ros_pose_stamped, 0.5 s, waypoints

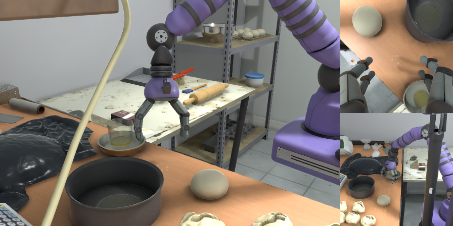R 332 457 100, -20 18 -96, 56 83 4, 104, tips 19 -60 146, 18 60 147, -18 60 147, -18 -60 147. Camera -262 1045 468, 65 -68 -35, -72 -70 1
pose: {position: {x: 0.3318, y: 0.4569, z: 0.1005}, orientation: {x: -0.285, y: -0.949, z: -0.056, w: 0.122}}
gripper: {position: 0.1044}
thumb: {thumb_x: 0.0187, thumb_y: -0.0600, thumb_z: 0.1465}
index: {index_x: 0.0184, index_y: 0.0604, index_z: 0.1467}
middle: {middle_x: -0.0184, middle_y: 0.0602, middle_z: 0.1467}
ring: {ring_x: -0.0184, ring_y: -0.0603, ring_z: 0.1467}

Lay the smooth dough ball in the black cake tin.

pose: {position: {x: 0.1648, y: 0.4592, z: 0.0714}, orientation: {x: -0.199, y: -0.980, z: 0.001, w: 0.000}}
gripper: {position: 0.1049}
thumb: {thumb_x: 0.0187, thumb_y: -0.0602, thumb_z: 0.1464}
index: {index_x: 0.0184, index_y: 0.0608, index_z: 0.1465}
middle: {middle_x: -0.0184, middle_y: 0.0605, middle_z: 0.1466}
ring: {ring_x: -0.0184, ring_y: -0.0606, ring_z: 0.1466}
